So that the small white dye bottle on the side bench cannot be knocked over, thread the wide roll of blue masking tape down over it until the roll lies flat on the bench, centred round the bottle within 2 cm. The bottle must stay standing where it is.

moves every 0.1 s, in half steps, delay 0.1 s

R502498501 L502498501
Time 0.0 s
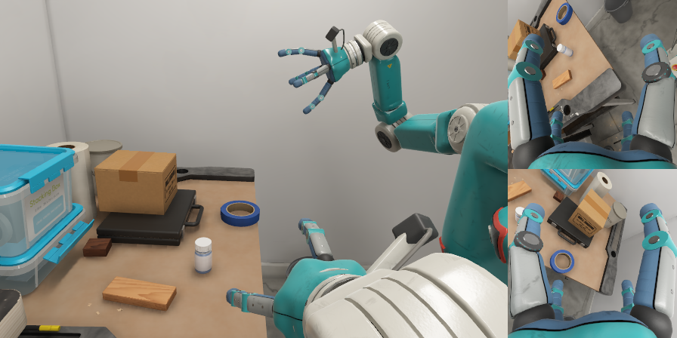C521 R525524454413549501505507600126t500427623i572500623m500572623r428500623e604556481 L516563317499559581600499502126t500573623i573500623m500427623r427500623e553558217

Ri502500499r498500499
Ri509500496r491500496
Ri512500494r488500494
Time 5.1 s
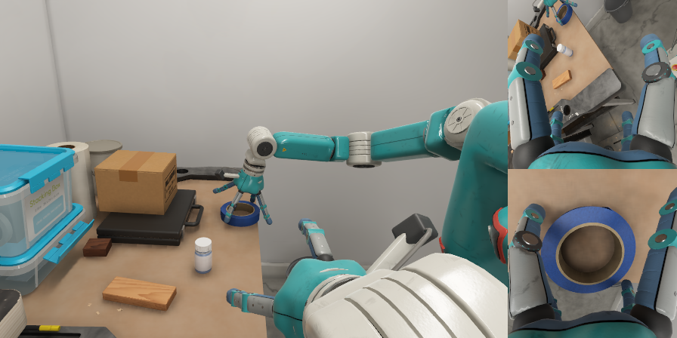C521 R496615466479597513548498588126t500429623i593500611m500570624r407500611e579568470 L516563317499559581600499502126t500573623i573500623m500427623r427500623e553558217

Rt500509499m500492499
Rt500509499m500492498
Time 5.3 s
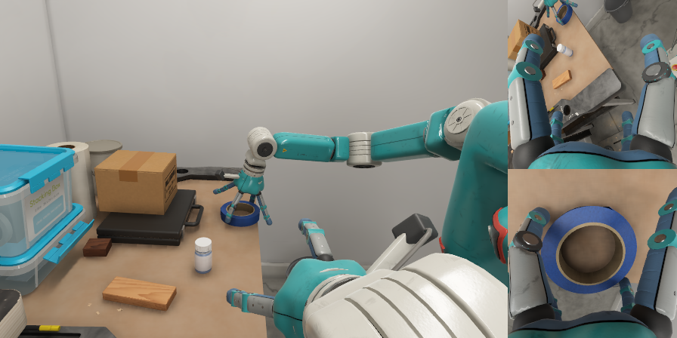C521 R496616466479597513548498588120t500433624i593500612m500566625r407500611e579568470 L516563317499559581600499502126t500573623i573500623m500427623r427500623e553558217

Rt500509499m500491499
Rt500507502i503500497m500490502r497500498
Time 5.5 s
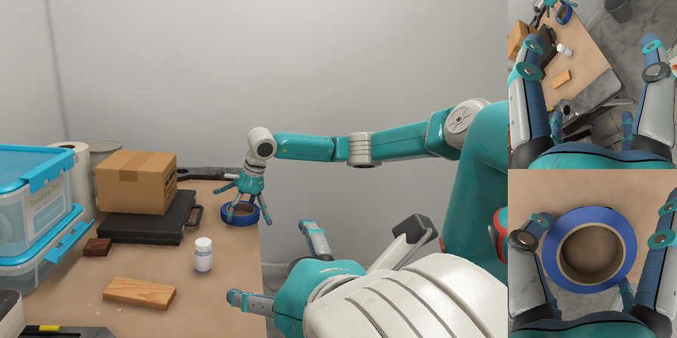C521 R496616465479597513548498588108t500439623i593500612m500561623r407500611e579568470 L516563317499559581600499502126t500573623i573500623m500427623r427500623e553558217

Rt500520502i501500499m500466500r499500499
Rt500536497i498500501m500444489r502500502
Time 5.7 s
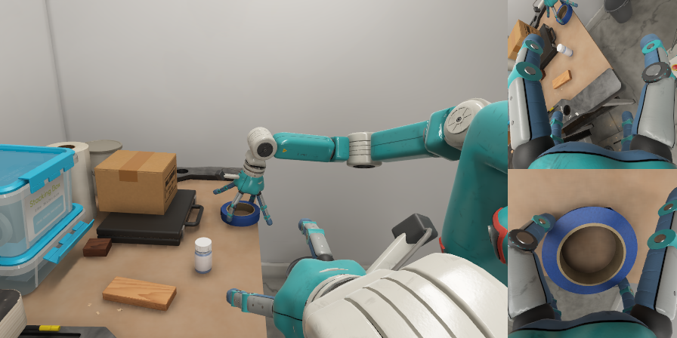C521 R496616465479597513548499588106t500440624i592500612m500560624r406500611e579568470 L516563317499559581600499502126t500573623i573500623m500427623r427500623e553558217

Rt500540495i496500503m500442485r505500504
Rt500544492i496500503m500442481r505500504
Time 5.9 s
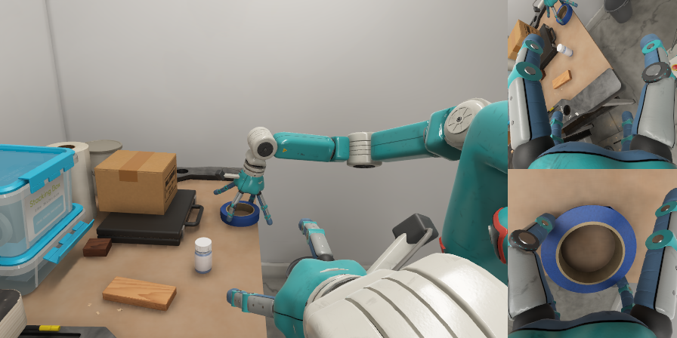C521 R496616465479597513548499588103t500440624i589500614m500557624r407500612e579568470 L516563317499559581600499502126t500573623i573500623m500427623r427500623e553558217

Rt500544491i498500502r505500504
Rt500543491r506500504
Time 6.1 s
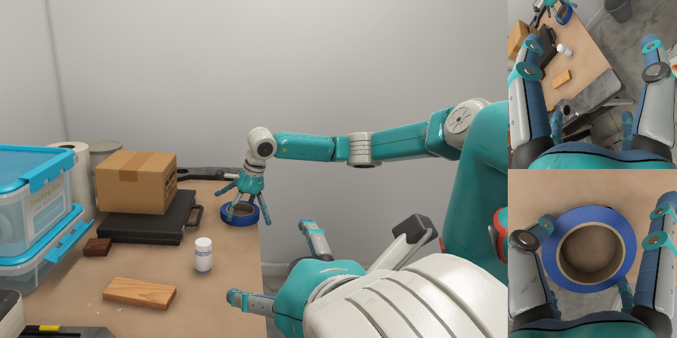C521 R496616465479597513548499588102t500442624i586500617m500557624r410500614e579568470 L516563317499559581600499502126t500573623i573500623m500427623r427500623e553558217

Rt500540493m500443483
R502496501i499500500
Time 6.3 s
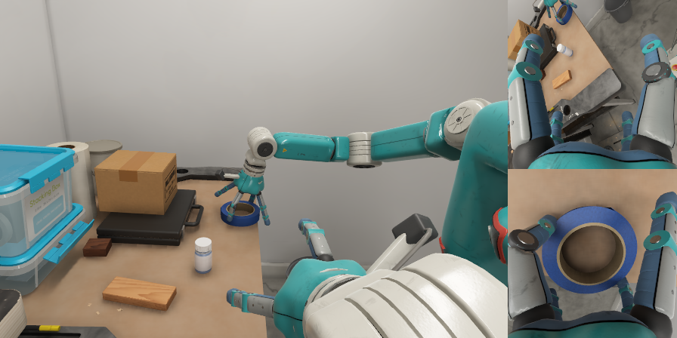C521 R496616465479597513548499588102t500442624i585500617m500558624r414500617e579568470 L516563317499559581600499502126t500573623i573500623m500427623r427500623e553558217

R501482498t500541492i498500501m500441481r504500502e499502497
R500464494500498500500t500542492i497500502m500440481r504500502
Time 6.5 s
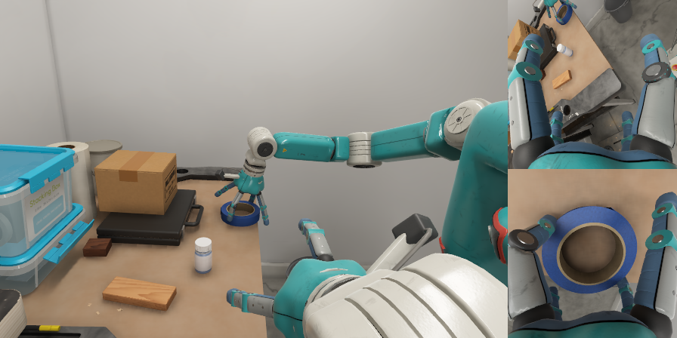C521 R496615466479597513548498588103t500442624i584500618m500558624r416500618e579568470 L516563317499559581600499502126t500573623i573500623m500427623r427500623e553558217

R496446482499494502500i495500503r504500502
R492436470499490502500i497500502r504500502
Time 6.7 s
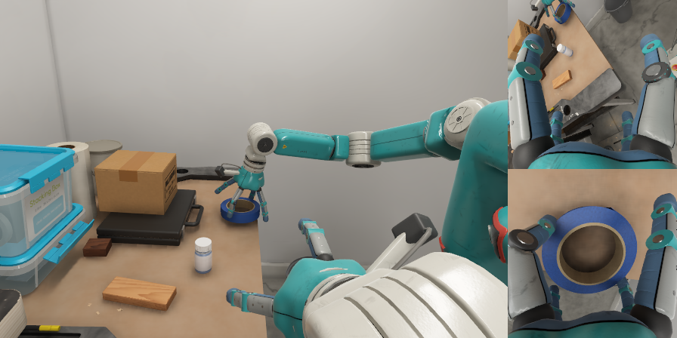C521 R496611464479597513547498588102t500442624i583500618m500558624r419500619e579568470 L516563317499559581600499502126t500573623i573500623m500427623r427500623e553558217

R485436450501484503500r504500502
R481440434503480503500
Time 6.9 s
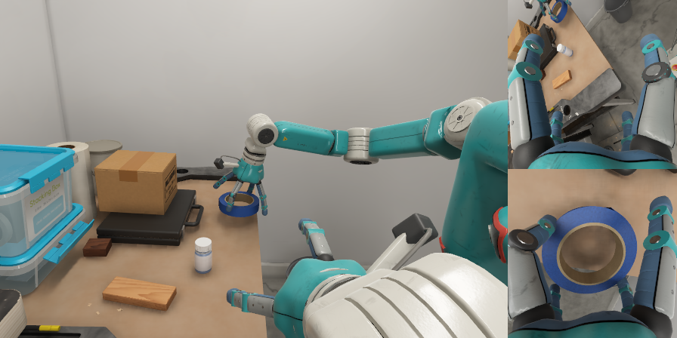C521 R495604460477597512543499590102t500442624i581500620m500558624r421500620e577566470 L516563317499559581600499502126t500573623i573500623m500427623r427500623e553558217

R480448423502478505500r503500501
R478458418502478505500
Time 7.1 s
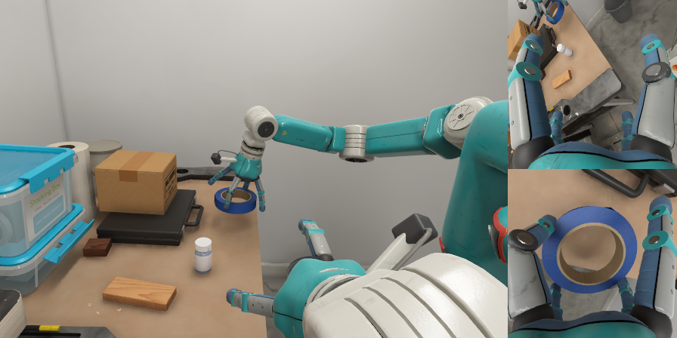C521 R492599453475596511536498593103t500442624i581500620m500558624r423500621e574564469 L516563317499559581600499502126t500573623i573500623m500427623r427500623e553558217

R476468416501480503500e454506469
R475474413500480500500e448508461
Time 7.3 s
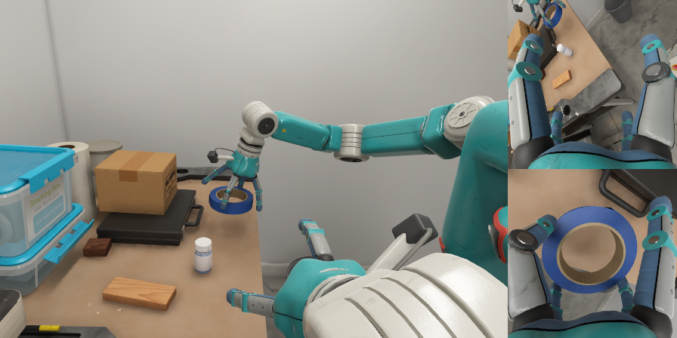C521 R490595444473596510528498596103t500442624i581500620m500558624r424500622e569563467 L516563317499559581600499502126t500573623i573500623m500427623r427500623e553558217

R473480412499478496500e446504456 L501496498
R473484412498478493500
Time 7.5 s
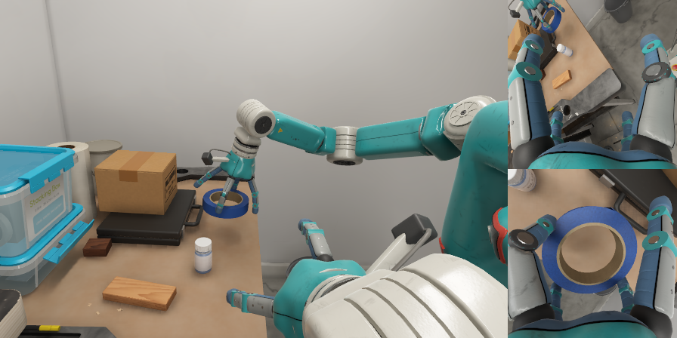C521 R487593434473596508521498598103t500442624i581500620m500558624r425500622e564564463 L516563317499559581600499502126t500573623i573500623m500427623r427500623e553558218

R474492410496480492500
R474496410498480493500
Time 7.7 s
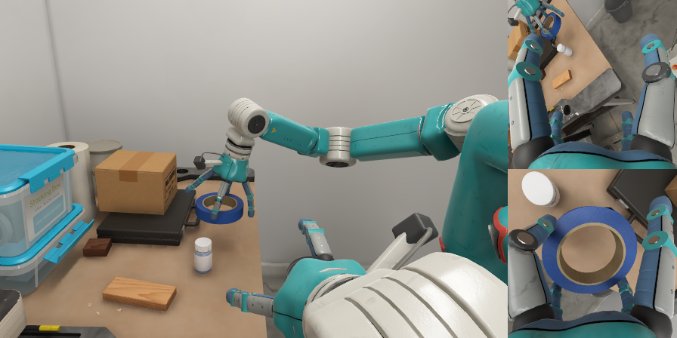C521 R484592425475597505513498599103t500442624i581500620m500558624r425500622e557564458 L516563317499559581600499502126t500573623i573500623m500427623r427500623e553558217

R477498420498480493500 L502498501
R481498432499484496500
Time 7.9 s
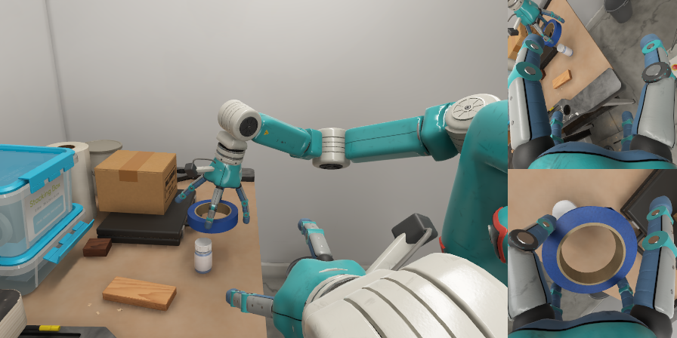C521 R481592415478597503505499600103t500442624i581500620m500558624r425500622e552563452 L516563317499559581600499502126t500573623i573500623m500427623r427500623e553558217

R487500447
R492500463
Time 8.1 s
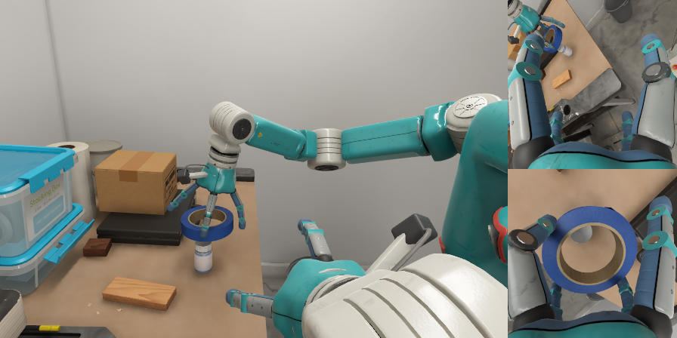C521 R479592408479598501500499600103t500442624i581500620m500558624r425500622e547563447 L516563317499559581600499502126t500573623i573500623m500427623r427500623e553558217

R496498482
hold
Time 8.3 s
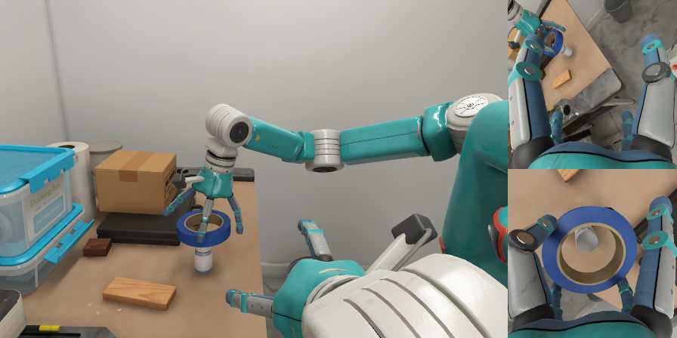C521 R478593405479598501500499600103t500442624i581500620m500558624r425500622e545563444 L516563317499559581600499502126t500573623i573500623m500427623r427500623e553558217

hold
R502496501500498500500
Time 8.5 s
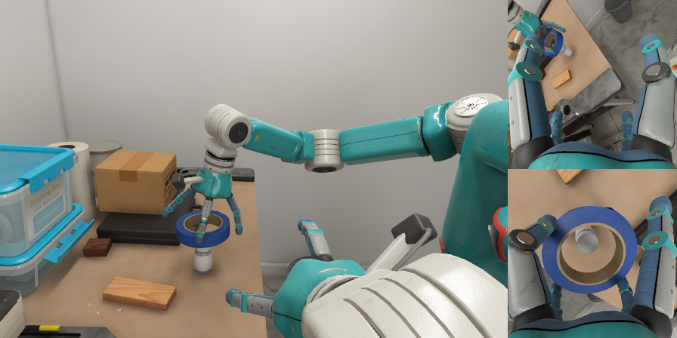C521 R477593405479598501501499600103t500442624i581500620m500558624r425500622e545562443 L516563317499559581600499502126t500573623i573500623m500427623r427500623e553558217

hold
hold
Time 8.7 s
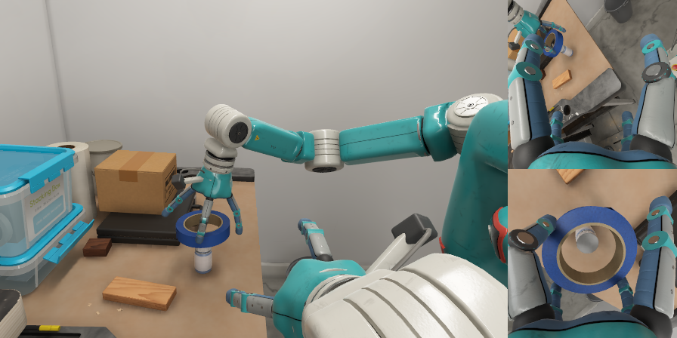C521 R477593405479598501500499600103t500442624i581500620m500558624r425500622e545562443 L516563317499559581600499502126t500573623i573500623m500427623r427500623e553558217

R503516499e506516496
R503538497
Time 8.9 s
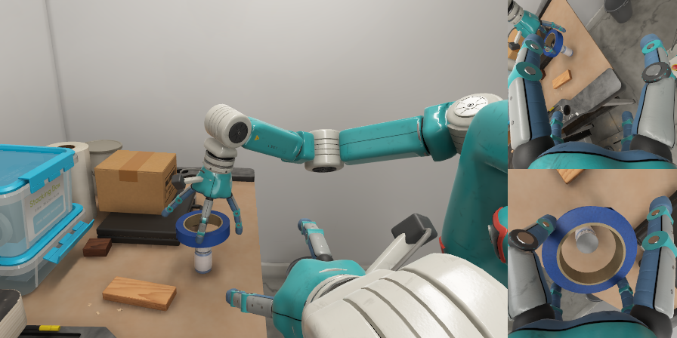C521 R477593405479598501500499600103t500442624i581500620m500558624r425500622e545562443 L516563317499559581600499502126t500573623i573500623m500427623r427500623e553558217

R503560497
R502568501
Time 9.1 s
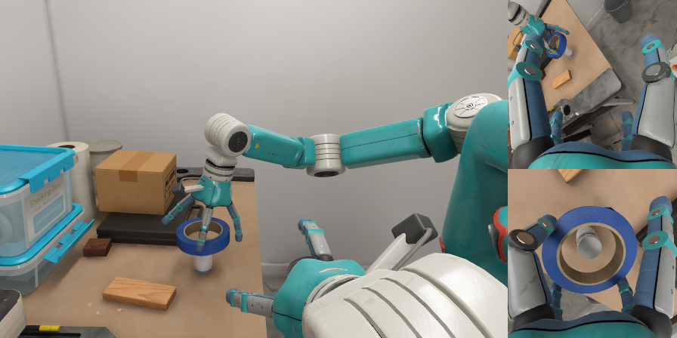C521 R478598405479598501500499600103t500442624i581500620m500558624r425500622e546565443 L516563317499559581600499502126t500573623i573500623m500427623r427500623e553558217

R502566501
R502554501
